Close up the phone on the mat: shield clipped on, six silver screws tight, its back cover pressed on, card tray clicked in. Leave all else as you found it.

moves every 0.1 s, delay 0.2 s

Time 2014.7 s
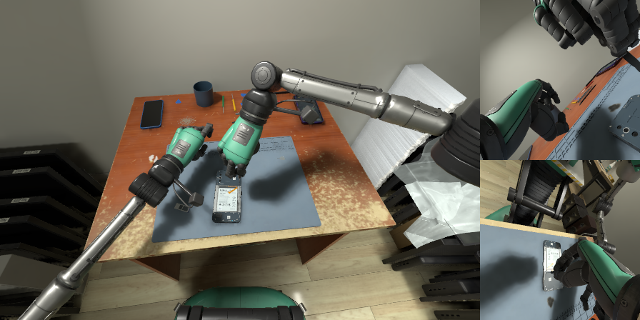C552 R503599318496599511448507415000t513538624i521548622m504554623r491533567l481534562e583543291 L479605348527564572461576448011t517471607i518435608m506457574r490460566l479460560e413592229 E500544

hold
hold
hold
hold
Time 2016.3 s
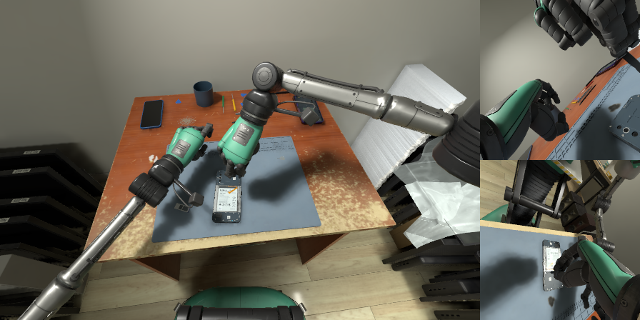C552 R503599318496599511443507418000t513538624i521548622m504554623r491533567l481534562e584544291 L479605348527564572461576448011t517471607i518435608m506457574r490460566l479460560e413592229 E500544

R500500499500512500500
R499500499500511500500
R499500499500511500500
R499500500499512500500
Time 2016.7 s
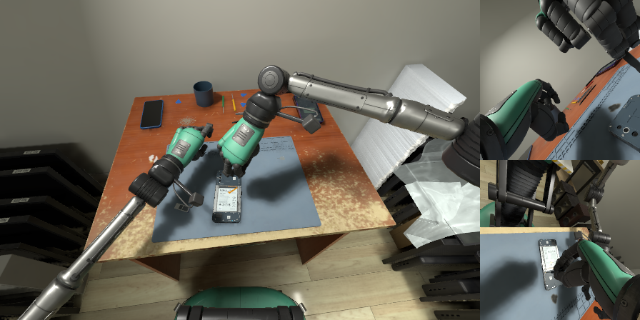C552 R503599318498599511431507428000t513538624i521548622m504554623r491533567l481534562e588544289 L479605348527564572461576448011t517471607i518435608m506457574r490460566l479460560e413592229 E500544

R500500499499512500500
R500500500500512500500e508496497
R499499499500511500500
R499499500500509500500
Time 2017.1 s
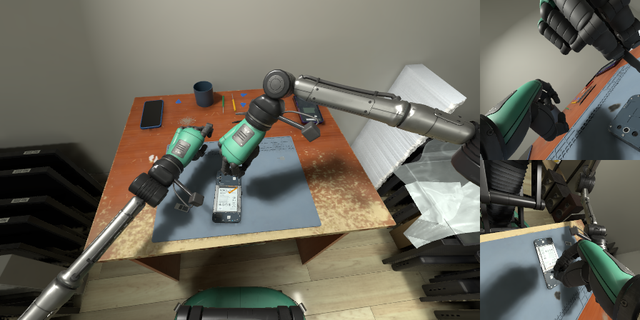C552 R503599318500599511420507441000t513538624i521548622m504554623r491533567l481534562e591544288 L479605348527564572461576448011t517471607i518435608m506457574r490460566l479460560e413592229 E500544

R499499500500506500500
R500500500500504500500
hold
hold
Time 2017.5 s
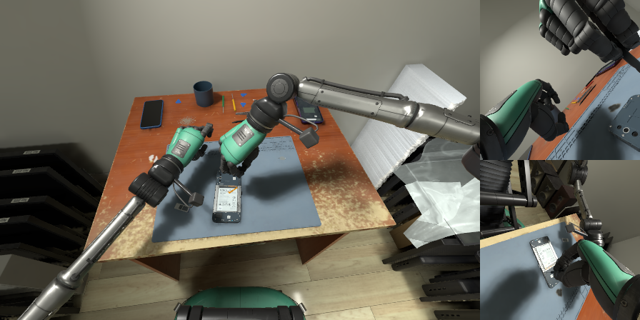C552 R502599318502599510414507449000t513538624i521548622m504554623r491533567l481534562e592543287 L479605348527564572461576448011t517471607i518435608m506457574r490460566l479460560e413592229 E500544

hold
hold
R500499500
hold
R500498500
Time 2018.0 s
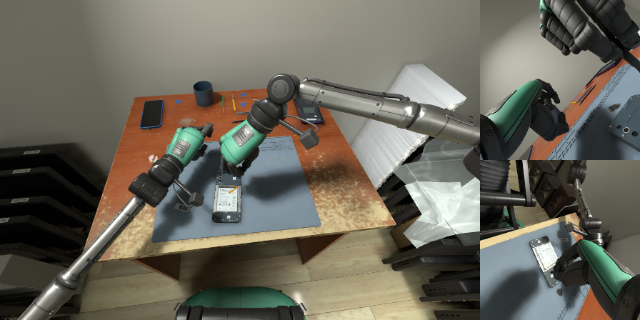C552 R502599318501599510414507449000t513538624i521548622m504554623r491533567l481534562e592543287 L479605348527564572461576448011t517471607i518435608m506457574r490460566l479460560e413592229 E500544

hold
hold
hold
hold
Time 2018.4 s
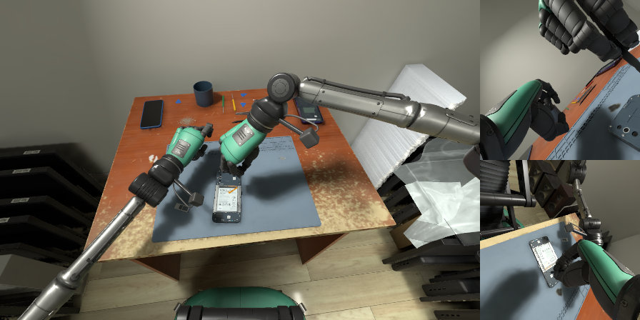C552 R502599318501599510414507449000t513538624i521548622m504554623r491533567l481534562e592543287 L479605348527564572461576448011t517471607i518435608m506457574r490460566l479460560e413592229 E500544

hold
R501500500500502500500
hold
R500500500500503500500
